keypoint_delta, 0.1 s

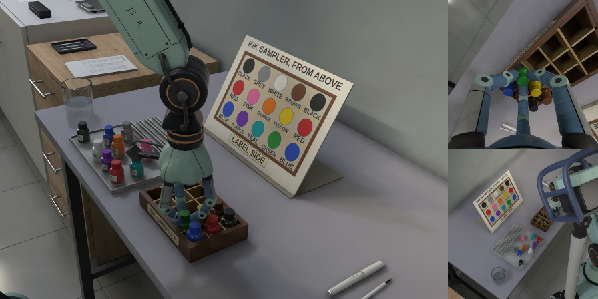R -46 538 681, 0 100 0, 65 0 76, 17, tips 0 -18 146, 14 8 146, -14 8 146. Base. Camera 1343, 2 51 86, 100 -4 0

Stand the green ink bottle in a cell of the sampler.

R499494500494501494506501508t500495500i506503500m494503500 B500500500
